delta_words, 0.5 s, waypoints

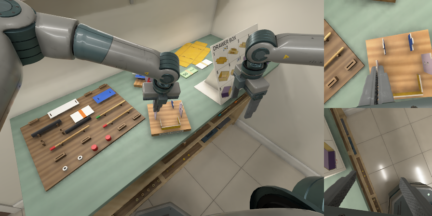R 327 452 404, 20 98 3, 16 0 -99, 100. L -26 489 418, -15 96 24, 98 11 17, 3. Base. Camera 576, 0 76 65, 100 0 0

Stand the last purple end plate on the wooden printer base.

R right 0 L left 8 down 8 near 1 tipaway 1 tipright 6 close 3 B500500500
